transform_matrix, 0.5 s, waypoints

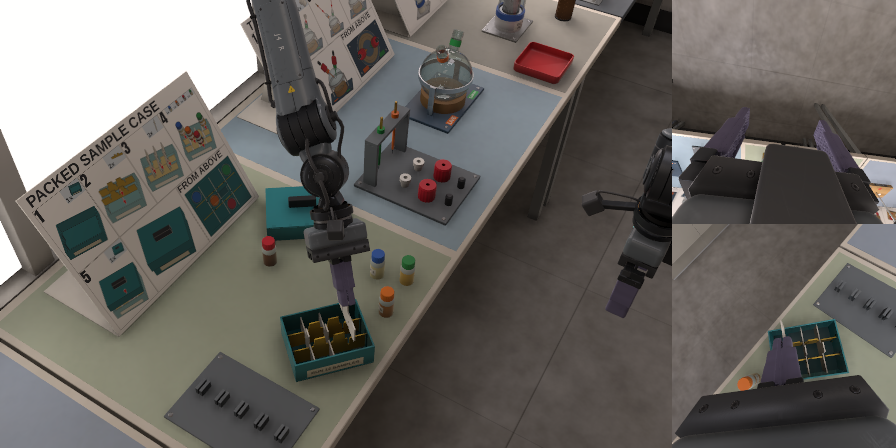R 405 -422 132, 57 19 -80, 32 -95 0, 1. L 463 -9 261, 0 -1 -100, 86 -51 1, 94. Base. Camera 1167 -409 1112, -69 -3 -73, -4 100 0
right matrix: 0.759 0.320 0.567 0.405 0.258 -0.947 0.189 -0.422 0.598 0.003 -0.801 0.132; gripper: 0.001
left matrix: 0.507 0.862 0.003 0.463 0.862 -0.507 -0.011 -0.009 -0.008 0.008 -1.000 0.261; gripper: 0.094
base: 0.000 0.000 0.000

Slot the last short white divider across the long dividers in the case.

right matrix: 0.759 0.320 0.567 0.406 0.258 -0.947 0.189 -0.422 0.598 0.002 -0.801 0.105; gripper: 0.000
